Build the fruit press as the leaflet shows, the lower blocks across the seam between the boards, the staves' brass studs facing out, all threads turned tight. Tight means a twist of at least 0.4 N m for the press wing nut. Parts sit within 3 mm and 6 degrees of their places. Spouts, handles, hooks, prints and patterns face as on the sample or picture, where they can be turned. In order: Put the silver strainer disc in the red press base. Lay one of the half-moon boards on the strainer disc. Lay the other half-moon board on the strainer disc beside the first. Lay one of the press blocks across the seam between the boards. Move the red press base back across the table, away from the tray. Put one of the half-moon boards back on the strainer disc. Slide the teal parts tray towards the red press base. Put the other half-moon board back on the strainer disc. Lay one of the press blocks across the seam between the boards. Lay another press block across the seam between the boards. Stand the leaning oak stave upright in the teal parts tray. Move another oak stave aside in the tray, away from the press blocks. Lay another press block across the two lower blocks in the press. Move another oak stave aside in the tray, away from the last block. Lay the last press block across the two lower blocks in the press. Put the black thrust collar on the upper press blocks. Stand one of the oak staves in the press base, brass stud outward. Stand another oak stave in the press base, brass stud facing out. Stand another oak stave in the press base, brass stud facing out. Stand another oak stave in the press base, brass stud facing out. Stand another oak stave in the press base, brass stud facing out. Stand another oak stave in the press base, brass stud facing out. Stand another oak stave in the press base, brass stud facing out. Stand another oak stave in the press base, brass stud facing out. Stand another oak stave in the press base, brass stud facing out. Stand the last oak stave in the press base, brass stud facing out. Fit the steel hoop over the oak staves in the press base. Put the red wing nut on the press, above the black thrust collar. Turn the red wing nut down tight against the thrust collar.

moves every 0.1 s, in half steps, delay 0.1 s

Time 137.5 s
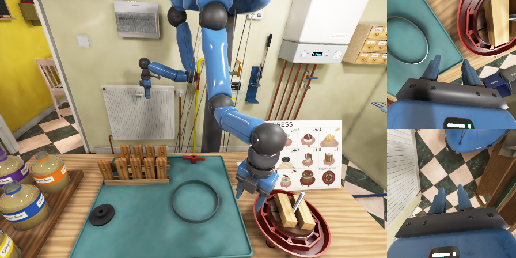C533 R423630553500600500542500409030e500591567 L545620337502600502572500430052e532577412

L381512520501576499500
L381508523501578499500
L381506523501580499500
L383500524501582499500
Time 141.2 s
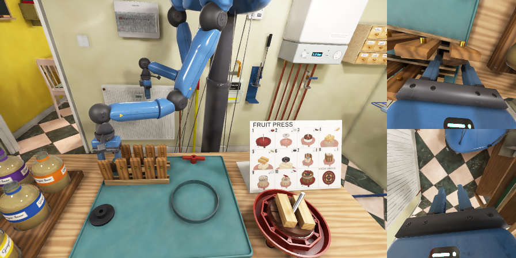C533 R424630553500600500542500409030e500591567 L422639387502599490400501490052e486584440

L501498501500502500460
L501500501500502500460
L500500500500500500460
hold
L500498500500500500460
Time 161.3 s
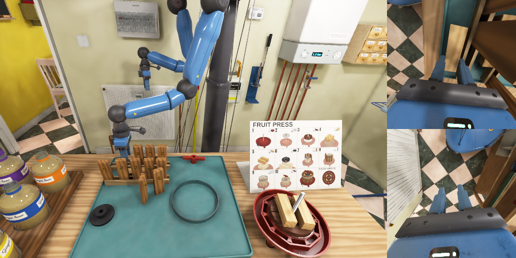C533 R424614553500600500542500409030e500575567 L428648411500600500509500400031e496574451

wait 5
L501482501
L503464503
L510446516
L521432530499502499500
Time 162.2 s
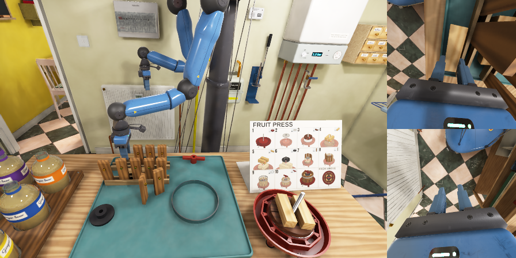C533 R424614553500600500542500409030e500575567 L429644411500600500509500400031e497575451

L540426548
L557428562501502499500
L575434563501504499500
L588440556
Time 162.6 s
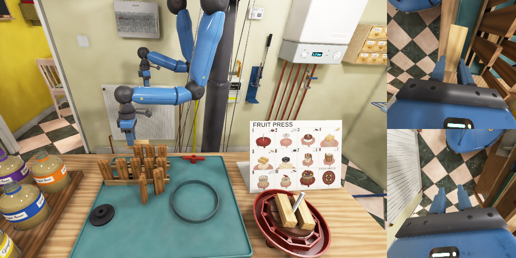C533 R423614553500600500542500409030e500575567 L436629421500600500508500400031e507577458

L598450535501504499500
L605462511
L607472483501502499500
L606478459500504500500
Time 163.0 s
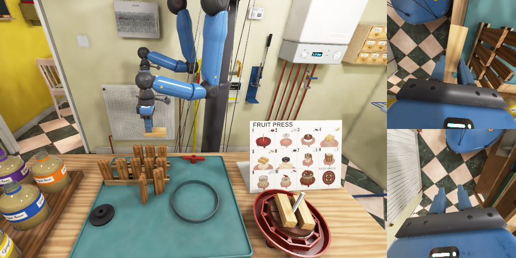C533 R424614553500600500542500409030e500575567 L457618429500600500505500400031e525579467

L602486440499504499500
L597490430499504499500
L594494422500504497500
L592496416500504497500
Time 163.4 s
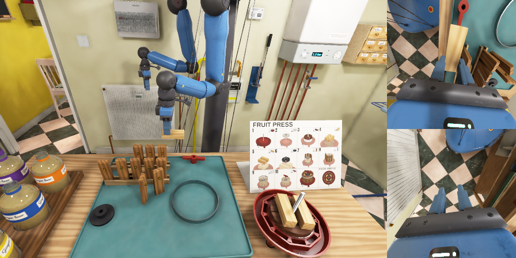C533 R424614553500600500542500409030e500575567 L479614418499600500502500400031e530578475

L589498411499504499500
L586498408499504499500
L584498406499504499500
L583498408499504499500
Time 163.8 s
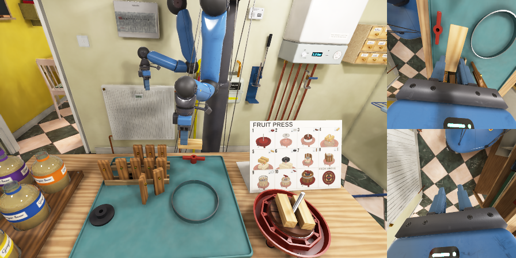C533 R424614553500600500542500409030e500575567 L499613399499600501499501400031e523578471

L582496406497504497500
L580496405497504497500
L579496404500504497500
L579496404501504499500
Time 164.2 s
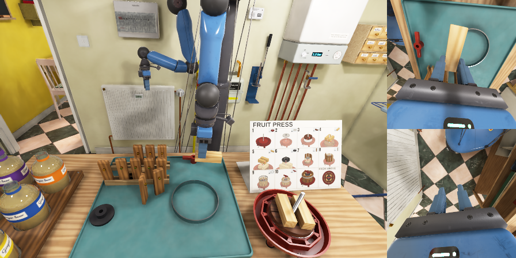C533 R424614553500600500542500409030e500575567 L516613379499600500496500400031e520578455

L580494405499504499500
L580494405499504499500
L582494406499504499500
L583492408
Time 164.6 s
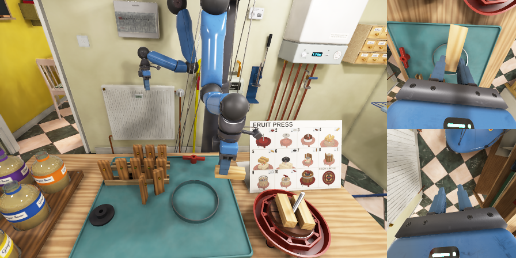C533 R424614553500600500542500409030e500575567 L533612359500600501493501400031e524574435

L585492409499502499500
L589492413499504499500
L597492422
L603494433497502500500
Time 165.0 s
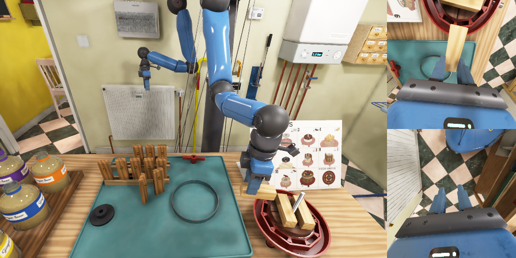C533 R424614553500600500542500409030e500575567 L552611340500600501490501400031e533564416

L604500457
L599506483
L579520500
L555532510
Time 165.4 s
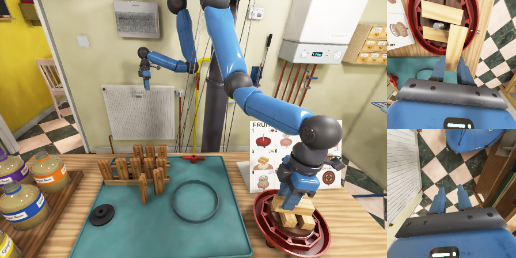C533 R424614553500600500542500409030e500575567 L573611330499600500489500401031e544552405

L530534513
L511526506
L501516501
L500506500
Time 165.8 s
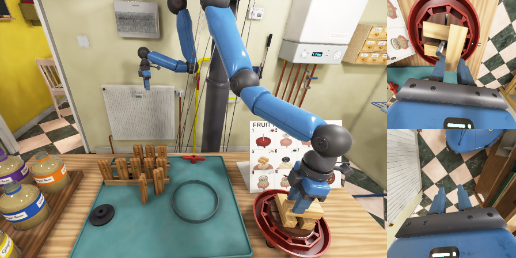C533 R424614553500600500542500409030e500575567 L581618332500600500489500401031e548550405

hold
hold
hold
L500504503
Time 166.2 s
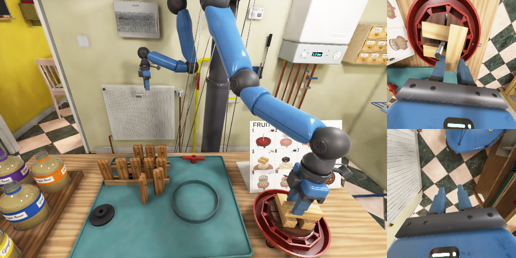C533 R424614553500600500542500409030e500575567 L581619332500600500490500401031e548550405

L501510504500500497500
L501512504
L500510503500500500510
L500506503500500500507
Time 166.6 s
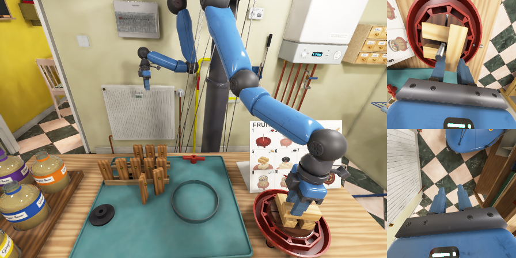C533 R424614553500600500542500409030e500575567 L581621333501600500489500401031e548551405

hold
L500500500
hold
hold
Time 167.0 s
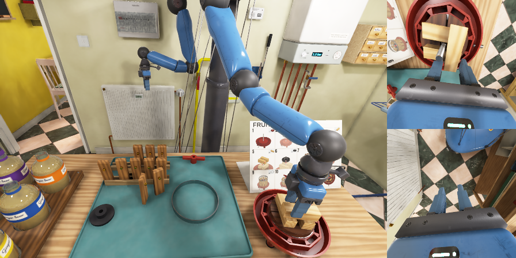C533 R424614553500600500542500409030e500575567 L581621333501600500490500401038e548551405

hold
hold
L499490501
L492480503
L476480507
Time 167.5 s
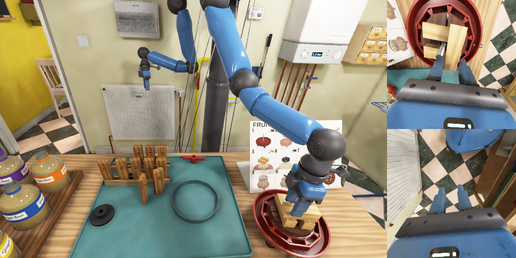C533 R424614553500600500542500409030e500575567 L581620333501600500490500401038e548551405

L456484513500498500486
L435484517
L418482523500496500500
L404482529501494501500
